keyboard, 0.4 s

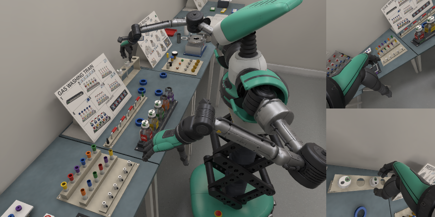R -237 746 1476, 1 100 -1, -66 1 75, 41, tips 15 19 124, 24 75 125, 7 75 125, -10 40 66, -21 39 59. L 2 610 535, 1 100 0, 94 -1 -35, 96, tips 15 12 123, 21 -106 124, 4 -106 125, -13 -107 122, -28 -104 102. Base. Camera 908, -1 62 79, 100 2 0

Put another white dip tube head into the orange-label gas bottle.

R> a2 f14 w6 e1 x1
